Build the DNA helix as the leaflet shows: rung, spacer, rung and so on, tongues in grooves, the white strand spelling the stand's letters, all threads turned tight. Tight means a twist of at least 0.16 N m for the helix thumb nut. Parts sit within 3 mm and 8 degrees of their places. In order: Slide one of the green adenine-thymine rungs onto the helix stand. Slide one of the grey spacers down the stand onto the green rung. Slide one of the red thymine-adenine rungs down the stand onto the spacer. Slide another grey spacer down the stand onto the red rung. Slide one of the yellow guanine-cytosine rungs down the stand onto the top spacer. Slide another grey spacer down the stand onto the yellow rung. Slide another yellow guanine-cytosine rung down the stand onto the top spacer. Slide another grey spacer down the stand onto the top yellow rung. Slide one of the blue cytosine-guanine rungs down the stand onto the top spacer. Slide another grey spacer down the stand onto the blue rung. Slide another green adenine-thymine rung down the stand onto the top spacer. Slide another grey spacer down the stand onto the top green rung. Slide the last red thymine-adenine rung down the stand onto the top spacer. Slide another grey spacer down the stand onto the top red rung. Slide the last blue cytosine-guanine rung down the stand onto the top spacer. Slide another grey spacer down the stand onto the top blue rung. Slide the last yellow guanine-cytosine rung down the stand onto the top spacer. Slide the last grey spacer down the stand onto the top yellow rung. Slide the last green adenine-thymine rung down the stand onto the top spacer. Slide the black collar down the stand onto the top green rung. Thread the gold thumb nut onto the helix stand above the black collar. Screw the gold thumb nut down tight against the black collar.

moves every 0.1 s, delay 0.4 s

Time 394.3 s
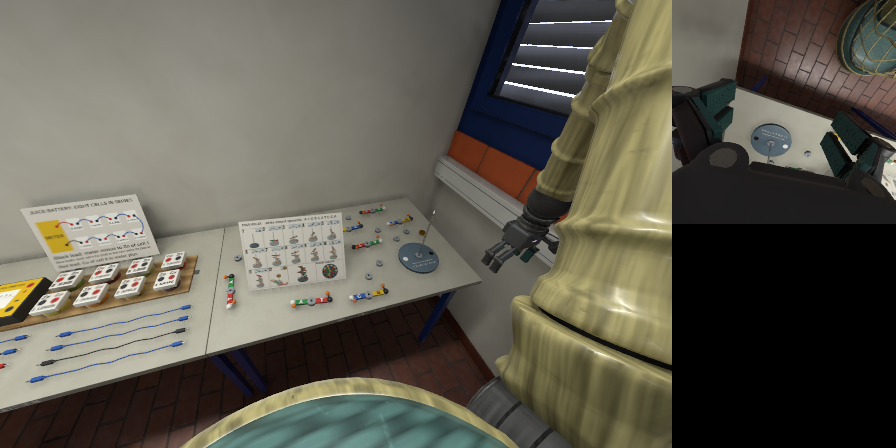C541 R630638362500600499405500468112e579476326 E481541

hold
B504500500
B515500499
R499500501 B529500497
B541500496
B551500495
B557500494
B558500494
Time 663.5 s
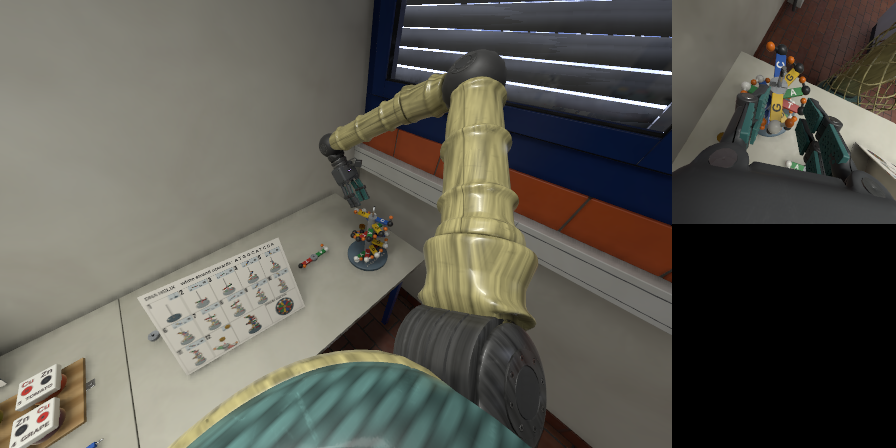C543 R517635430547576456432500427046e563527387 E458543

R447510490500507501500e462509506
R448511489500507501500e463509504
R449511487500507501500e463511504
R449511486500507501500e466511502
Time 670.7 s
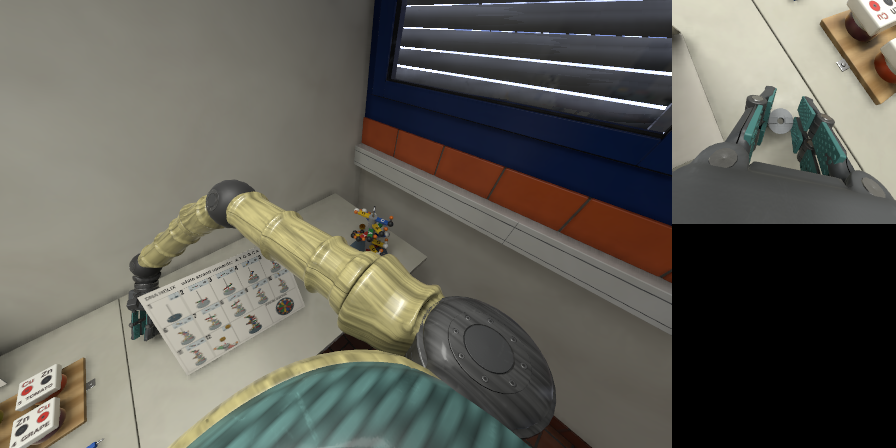C543 R338694329494577436400499509032e439579356 E458543

R500443500
R501444500
R502445500e513465503
R504446501
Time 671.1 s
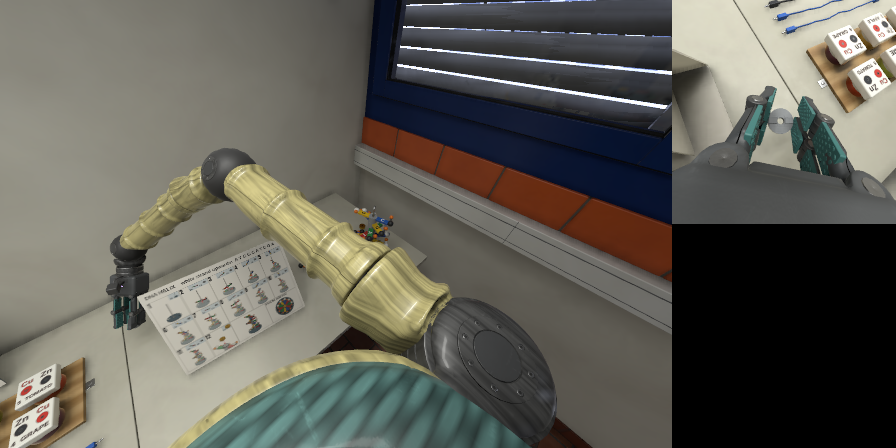C543 R338674329494577436400500509032e442566359 E458543

R513449507
R524454511
R534462516499501500500
R541470519
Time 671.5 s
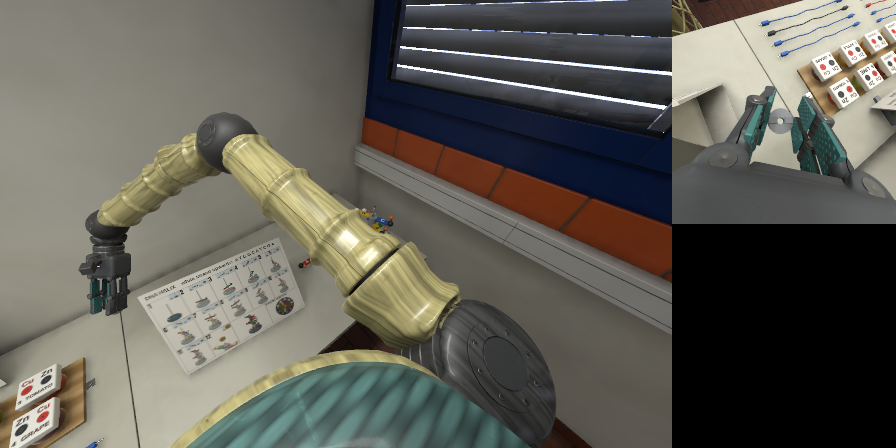C543 R339650329494577436400500509032e446549359 E458543

R545477522e543475520
R547480523500500499500e545478520
R549484523
R549486523500500499500
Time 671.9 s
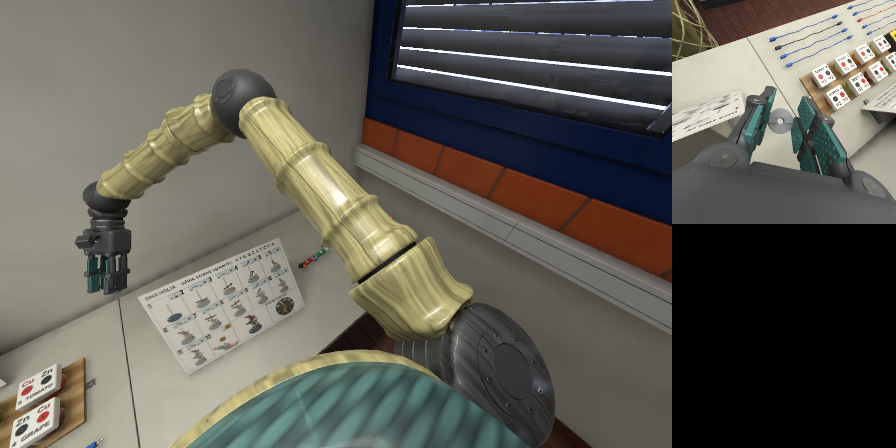C543 R353630335493577436400499510032e462529365 E458543

R549489523
R550491524e546487514
R550492524500500499500e547490514
R551493524
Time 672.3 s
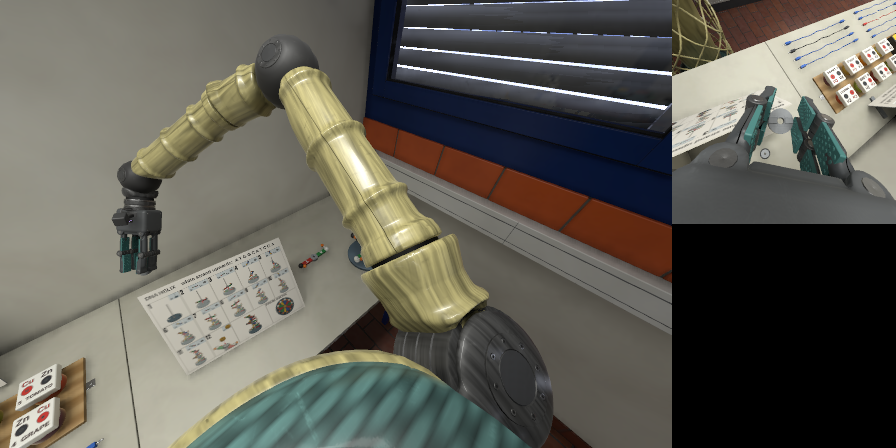C543 R373622345493577436401500511032e482519373 E458543

R551494524
R550495524500500499500
R550496524e548496507
R551497524500500500500
